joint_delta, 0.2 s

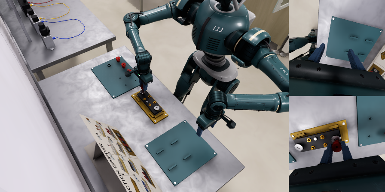R joints 77 28 -86 99 -101 89 -109, 444 -81 99, -1 0 -100, -2 -100 0, 26. L joints 107 72 -110 115 -87 85 -49, 397 333 167, 0 0 -100, 100 -2 0, 69. Torso joints 451. Base. Camera 911 584 1035, -36 -51 -78, -81 58 0

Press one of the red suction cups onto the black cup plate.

R502397497408493496512489 B500500500
